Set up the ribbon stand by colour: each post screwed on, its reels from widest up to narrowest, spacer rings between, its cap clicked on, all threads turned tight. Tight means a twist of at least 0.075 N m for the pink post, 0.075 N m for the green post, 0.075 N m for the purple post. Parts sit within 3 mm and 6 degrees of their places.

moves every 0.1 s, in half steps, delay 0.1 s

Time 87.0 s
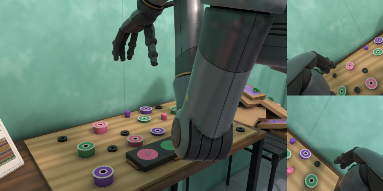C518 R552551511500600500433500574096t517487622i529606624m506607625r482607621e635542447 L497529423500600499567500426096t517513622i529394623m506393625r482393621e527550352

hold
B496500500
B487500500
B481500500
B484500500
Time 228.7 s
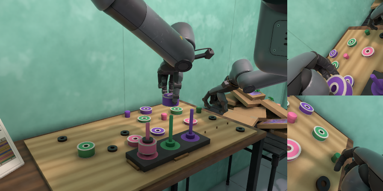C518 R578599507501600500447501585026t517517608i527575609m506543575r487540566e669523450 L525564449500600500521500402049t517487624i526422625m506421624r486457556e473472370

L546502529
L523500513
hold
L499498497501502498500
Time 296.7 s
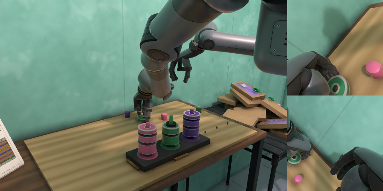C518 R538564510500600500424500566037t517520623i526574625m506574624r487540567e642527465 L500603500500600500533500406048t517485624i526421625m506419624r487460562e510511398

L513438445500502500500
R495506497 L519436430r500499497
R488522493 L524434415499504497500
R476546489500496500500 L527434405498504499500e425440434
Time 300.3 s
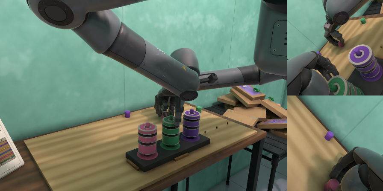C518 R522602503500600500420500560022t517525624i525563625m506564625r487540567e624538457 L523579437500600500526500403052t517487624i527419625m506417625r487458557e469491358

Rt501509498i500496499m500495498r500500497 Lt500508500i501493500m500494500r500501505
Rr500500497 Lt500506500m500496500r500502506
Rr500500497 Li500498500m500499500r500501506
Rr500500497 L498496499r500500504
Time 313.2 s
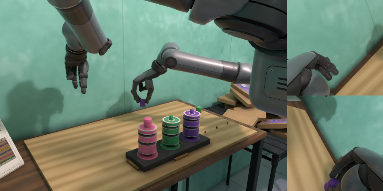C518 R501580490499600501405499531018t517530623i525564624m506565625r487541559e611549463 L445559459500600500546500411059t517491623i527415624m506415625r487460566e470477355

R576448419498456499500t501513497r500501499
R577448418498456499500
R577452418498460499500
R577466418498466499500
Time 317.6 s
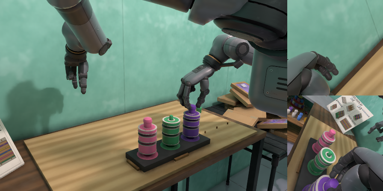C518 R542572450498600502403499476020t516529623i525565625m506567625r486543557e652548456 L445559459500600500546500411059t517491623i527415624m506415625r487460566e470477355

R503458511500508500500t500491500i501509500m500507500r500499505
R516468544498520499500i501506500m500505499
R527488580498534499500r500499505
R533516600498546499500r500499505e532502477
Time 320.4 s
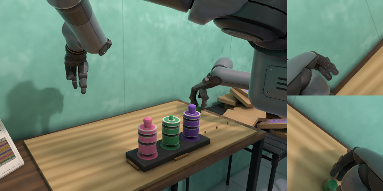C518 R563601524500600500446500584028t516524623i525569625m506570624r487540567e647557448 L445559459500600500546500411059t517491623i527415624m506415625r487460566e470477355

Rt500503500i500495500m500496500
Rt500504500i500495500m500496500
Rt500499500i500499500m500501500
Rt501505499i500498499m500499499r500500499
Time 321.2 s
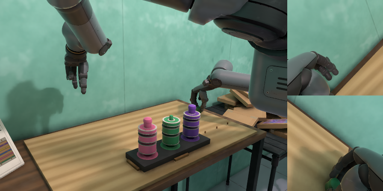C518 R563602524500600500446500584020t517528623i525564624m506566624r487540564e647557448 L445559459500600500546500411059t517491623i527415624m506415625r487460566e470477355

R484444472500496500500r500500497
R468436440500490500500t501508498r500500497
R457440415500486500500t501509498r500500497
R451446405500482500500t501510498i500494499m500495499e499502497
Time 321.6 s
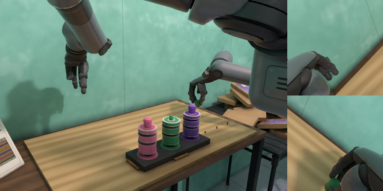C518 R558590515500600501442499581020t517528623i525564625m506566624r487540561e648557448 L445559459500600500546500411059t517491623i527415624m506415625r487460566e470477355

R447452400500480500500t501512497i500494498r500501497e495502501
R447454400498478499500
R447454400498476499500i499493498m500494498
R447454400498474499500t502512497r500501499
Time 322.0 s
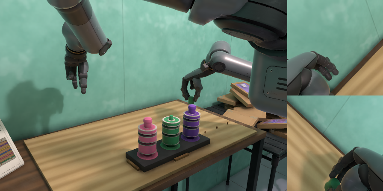C518 R547579493500600501430500571020t516528623i525563624m506565624r487541557e647557448 L445559459500600500546500411059t517491623i527415624m506415625r487460566e470477355

R447454400497474501500
R447454400499476502500
R445456399500478500500
R447458400498478499500
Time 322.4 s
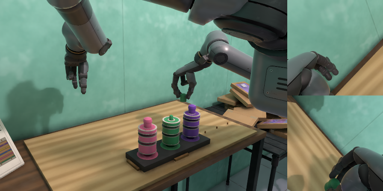C518 R535569471500600501418499557020t517528623i525563625m506565624r487542557e639559449 L445559459500600500546500411059t517491623i527415624m506415625r487460566e470477355

R446468397498480499500
R444482396499484502500
R452494410499488502500
R465506433
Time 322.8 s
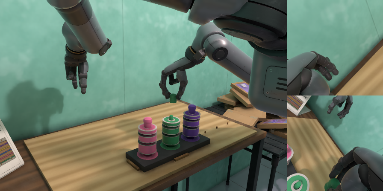C518 R524564449500600501411499545020t517528623i525563625m506565624r487542557e624560450 L445559459500600500546500411059t517491623i527415624m506415625r487460566e470477355

R479508460498496499500
R493504484
hold
hold
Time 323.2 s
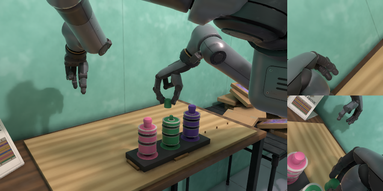C518 R520565441500600500410500543020t517528623i525563625m506565624r486542557e618561449 L445559459500600500546500411059t517491623i527415624m506415625r487460566e470477355

hold
R505506487501500503500t502522493i499489496m500489496r500500501
R511512476502500504500t504535485i499482493m500483492
R514512476505500503500t505538483i498480492m500482491
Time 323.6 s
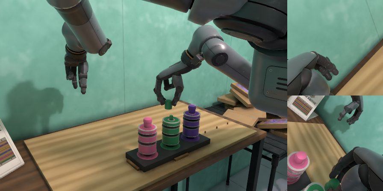C518 R521566440499600501410499543018t516528623i525563624m506565624r487542557e619562448 L445560459500600500546500411059t517491623i527415624m506415625r487460566e470477355

R513512477t505538483m500481491r500501499
R508514486502500501500
R503514495
R500512500
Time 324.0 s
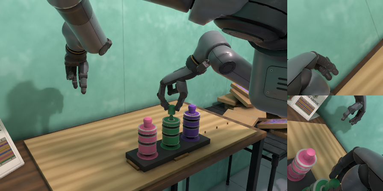C518 R523569436498600503410497543017t515530623i525562624m506565624r486543556e623563446 L445559459500600500546500411059t517491623i527415624m506415625r487460566e470477355

R499512502
R499514502
R500516500
R500516500
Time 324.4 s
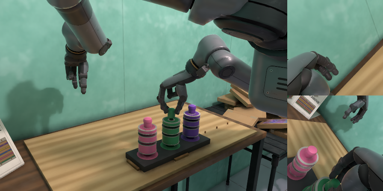C518 R523571436498600503410497543017t515529623i525562624m506565624r486543556e624563446 L445559459500600500546500411059t517491623i527415624m506415625r487460566e470477355

R500516500
R500514500t508538482
R502518501
R501522503
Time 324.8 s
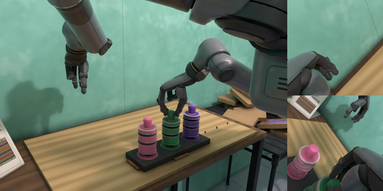C518 R523573436497600503410496543017t515530623i525562624m506565624r486543556e625563445 L445559459500600500546500411059t517491623i527415624m506415625r487460566e470477355

R501524503
R501528503
R501530503e512498503
hold
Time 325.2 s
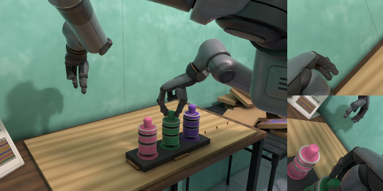C518 R523573436497600503410495543017t515530623i525562624m506565624r486543556e626563445 L445559459500600500546500411059t517491623i527415624m506415625r487460566e470477355

R501530503
hold
hold
R501512503
R501496503
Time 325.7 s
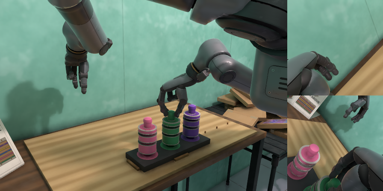C518 R523573436496600503410495543017t515530623i525562624m506565624r486543556e626563446 L445559459500600500546500411059t517491623i527415624m506415625r487460566e470477355

R499494502
hold
hold
hold
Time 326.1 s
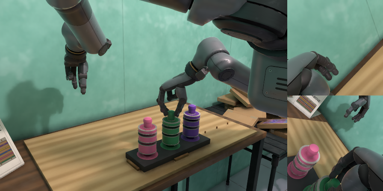C518 R523573436499600503410498543017t515530623i525562624m506565624r486543556e625563446 L445560459500600500546500411059t517491623i527415624m506415625r487460566e470477355

R500494500t504529489i499485495m500485494
Rt501510497i500495498m500495498
R500492500t500499500i500501500m500501500
Rt500499500i500501500
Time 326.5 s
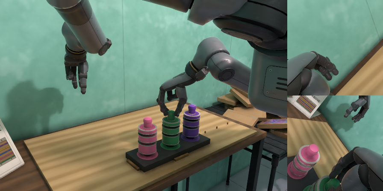C518 R523573436498600503410497543018t515529623i525562624m506565625r486543556e625563446 L445559459500600500546500411059t517491623i527415624m506415625r487460566e470477355

Rt500499500i500502500m500502500
R502496501i500501500m500501500
R501478503t500496500i500504500m500504500
R502454508t501491500i501510500m500509500r500498504
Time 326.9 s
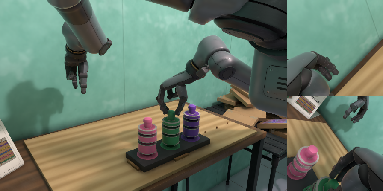C518 R523571436498600503410497543021t515528623i525564624m506567625r486543556e624563446 L445559459500600500546500411059t517491623i527415624m506415625r487460566e470477355

R510438536t501486500i501515500m500514500r500497506
R519432567498500499500t501484500i502517500m500516500r500498507
R530446591m500510500r500499506
R541466605499500497500m500504500r500500504
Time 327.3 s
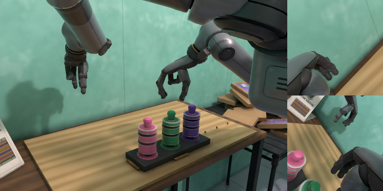C518 R524559444498600502410497543048t516515623i526579625m506581625r487540562e622560450 L445559459500600500546500411059t517491623i527415624m506415625r487460566e470477355

R557474602499500497500r500500503
R571476594498500499500
R582484582498500499500
R586494568
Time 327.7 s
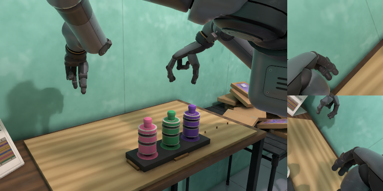C518 R536552466499600501410499543060t516508623i527585624m506585625r487540566e632557453 L445559459500600500546500411059t517491623i527415624m506415625r487460566e470477355

R572504548
R552510530501502498500
R526510515
hold
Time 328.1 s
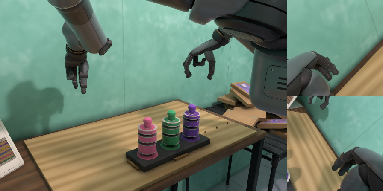C518 R552552477499600500410499543060t516508623i527585624m506585625r487540567e645557449 L445559459500600500546500411059t517491623i527415624m506415625r487460566e470477355

hold
hold
hold
hold
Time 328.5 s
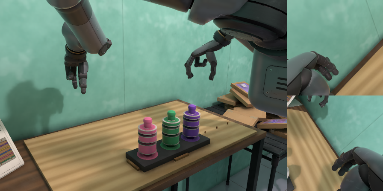C518 R552553478500600501410500543060t516508623i527585624m506585625r487540567e646557449 L445559459500600500546500411059t517491623i527415624m506415625r487460566e470477355

hold
hold
hold
hold
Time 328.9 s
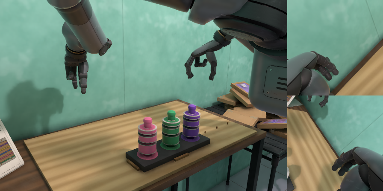C518 R553553478500600501410500543060t516508623i527585624m506585625r487540567e645557449 L445559459500600500546500411059t517491623i527415624m506415625r487460566e470477355

hold
hold
hold
hold
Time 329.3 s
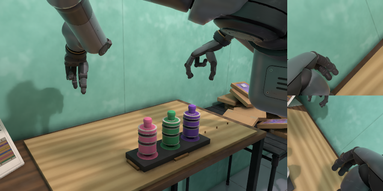C518 R552553478500600501410500543060t516508623i527585624m506585625r487540567e645557449 L445559459500600500546500411059t517491623i527415624m506415625r487460566e470477355

done
